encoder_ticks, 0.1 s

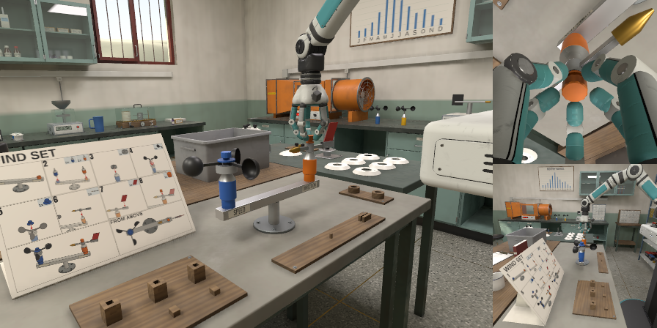R joints 13 36 91 0 53 -9, 636 -129 242, 0 0 -100, 100 -6 0, 32, tips 0 -24 147, 23 -7 147, 14 19 146, -14 20 146, -23 -7 146. Torso joints 796. Base. Camera -9 616 380, 77 -60 -22, -62 -79 -3
2193,2459,3078,2049,2652,1940,32,0,-24,147,23,-7,147,14,19,146,-14,20,146,-23,-7,146,796,0,0,2048

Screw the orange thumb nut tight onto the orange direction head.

2193,2460,3076,2050,2653,1655,32,0,-24,147,23,-7,147,14,20,146,-14,19,146,-22,-7,147,796,0,0,2048
